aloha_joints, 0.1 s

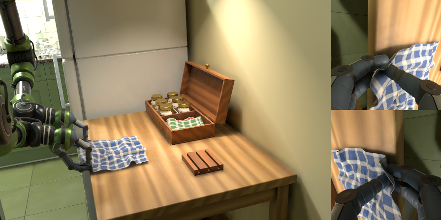R joints -89 -33 105 -77 -85 -72, 271 -84 28, 58 0 -81, -81 1 -58, 0, tips 0 1 142, 12 9 145, -12 8 145. L joints -89 -36 106 -77 -84 -71, 272 98 29, 59 -1 -81, 81 -1 59, 0, tips 0 3 141, 12 -5 143, -12 -4 144. Torso joints 705. Base. Camera 263 -1073 522, 26 91 -33, 95 -29 -7
[-1.547, -0.622, 1.845, -1.349, -1.458, -1.238, 0.00, 0.000, 0.003, 0.141, 0.012, -0.005, 0.143, -0.012, -0.004, 0.144, -1.554, -0.584, 1.828, -1.339, -1.479, -1.252, 0.00, 0.000, 0.001, 0.142, 0.012, 0.009, 0.145, -0.012, 0.008, 0.145, 0.705, 0.000, 0.000, 0.000]

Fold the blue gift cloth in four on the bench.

[-1.437, -0.642, 1.917, -1.326, -1.356, -1.322, 0.00, 0.000, -0.015, 0.130, 0.012, 0.009, 0.136, -0.012, 0.013, 0.135, -1.460, -0.604, 1.899, -1.318, -1.393, -1.331, 0.00, 0.000, 0.023, 0.127, 0.012, -0.011, 0.135, -0.012, -0.012, 0.135, 0.705, 0.000, 0.000, 0.000]
